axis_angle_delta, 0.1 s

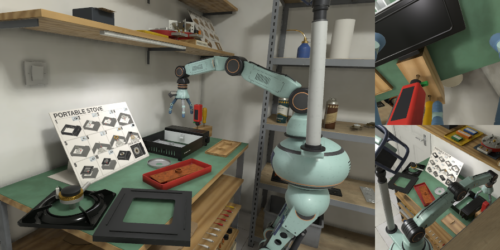R 677 -80 171, 0 -1 -100, 59 -81 0, 141, tips 0 -78 147, 68 39 147, -68 39 147. Base. Camera -72 1291 443, 45 -87 -22, -88 -46 4

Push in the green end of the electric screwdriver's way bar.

position: 0.0 0.0 0.0; gripper: 14.2; thumb: 0.0 -0.4 0.0; index: 0.3 0.2 0.0; middle: -0.3 0.1 0.0
base: 0.0 0.0 0.0
